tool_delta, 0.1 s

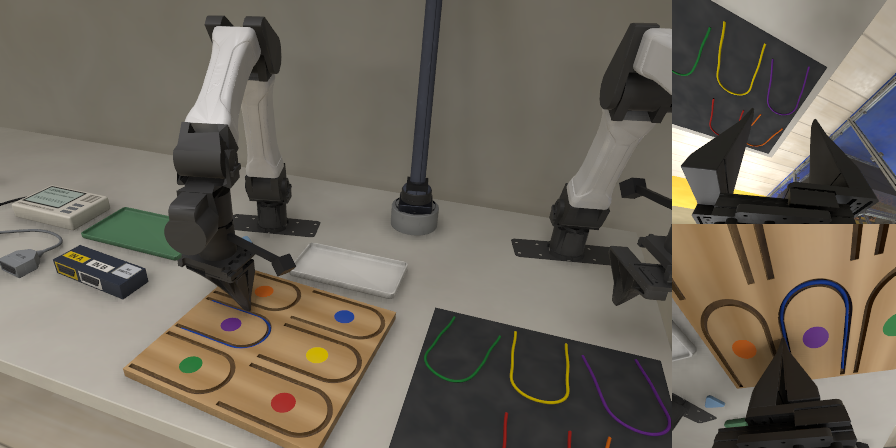R -140 495 617, 0 100 1, -43 1 -90, 0. L 394 379 486, -3 100 -6, 99 2 -12, 75. Camera 522, 0 49 87, 100 0 0

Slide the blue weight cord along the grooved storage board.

R499497500501500500500
